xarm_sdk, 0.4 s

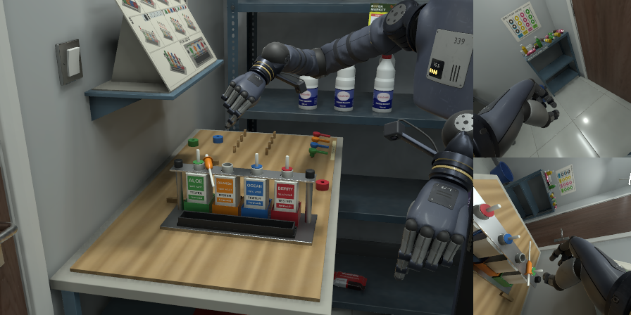R 561 -218 249, 59 -9 -80, 43 88 22, 17, tips 15 25 124, 15 69 126, 6 43 74, -10 40 66, -22 39 60. L 499 410 202, 24 -5 -97, -69 -71 -14, 0, tips 15 -37 124, 17 -57 126, 6 -44 74, -10 -40 66, -21 -39 60. Base. Camera 914 931 610, -29 -89 -35, -95 31 -1
right.set_servo_cartesian([560.8, -218.0, 249.2, 164.5, 33.7, 145.2])
right.set_gripper_position(146)
right.move_thumb(14.8, 24.7, 124.3)
right.move_index(15.3, 69.3, 125.6)
right.move_middle(6.4, 43.2, 74.5)
right.move_ring(-10.1, 39.9, 65.9)
right.move_little(-21.6, 38.8, 59.7)
left.set_servo_cartesian([499.4, 409.7, 202.4, -171.9, -11.9, -45.6])
left.set_gripper_position(0)
left.move_thumb(14.8, -37.0, 124.0)
left.move_index(16.5, -56.9, 125.7)
left.move_middle(6.4, -43.5, 74.2)
left.move_ring(-9.9, -39.9, 65.8)
left.move_little(-21.4, -38.9, 59.6)
base.move(0.0, 0.0, 0.0)

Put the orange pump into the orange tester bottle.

right.set_servo_cartesian([569.0, -228.4, 236.9, 163.0, 21.0, 134.0])
right.move_index(14.8, 69.3, 125.6)
right.move_middle(6.3, 43.1, 74.5)
right.move_ring(-10.1, 39.9, 66.0)
right.move_little(-21.4, 38.8, 59.7)
left.set_servo_cartesian([499.4, 409.6, 202.4, -171.9, -12.0, -45.6])
left.set_gripper_position(1)
left.move_thumb(14.8, -36.9, 124.0)
left.move_index(16.5, -56.8, 125.7)
left.move_middle(6.4, -43.5, 74.3)
left.move_little(-20.5, -39.3, 59.4)
